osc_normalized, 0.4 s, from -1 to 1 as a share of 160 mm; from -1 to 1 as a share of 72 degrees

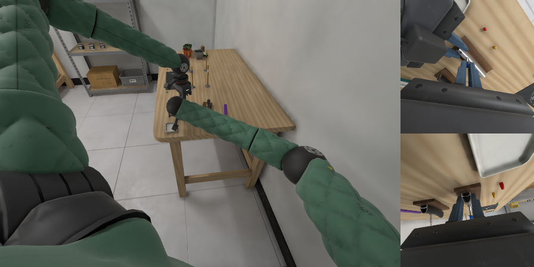R 686 541 29, 59 36 -72, -53 85 -1, 19. L 711 558 79, 0 0 -100, 39 92 0, 7. Camera 130 55 599, 59 40 -70, 56 -83 0

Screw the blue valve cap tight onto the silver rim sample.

[0.000, 0.000, 0.000, 0.000, 0.000, 0.000, 1.00, -0.003, -0.002, -0.001, 0.004, 0.004, -0.663, 0.91]
